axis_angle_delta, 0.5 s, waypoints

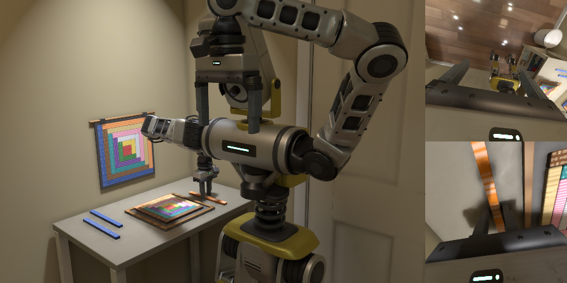R -251 -500 21, 0 0 -100, 100 3 0, 30. L 359 184 510, 0 0 -100, 0 -100 0, 110. Base. Camera 851 624 628, -70 -68 -22, -69 72 -3

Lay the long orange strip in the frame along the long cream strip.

right position: 0.0 0.0 0.0; rotation: 0.09 1.00 0.00 0.1; gripper: 0.0
base: 0.0 0.0 0.0
